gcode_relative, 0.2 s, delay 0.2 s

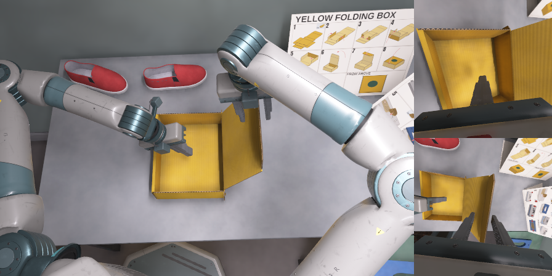R 572 -88 337, 7 -17 -98, 38 -91 19, 50. L 499 80 83, 18 -40 -90, 36 -82 44, 0. Base. Camera 200 -139 1080, 34 17 -93, 39 -92 -3

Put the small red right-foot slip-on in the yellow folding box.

T1 G91 G1 X-2.2 Y3.3 Z21.0
T2 G91 G1 X-8.7 Y19.3 Z24.3 A8.0 B3.5 C-0.1 S0.4
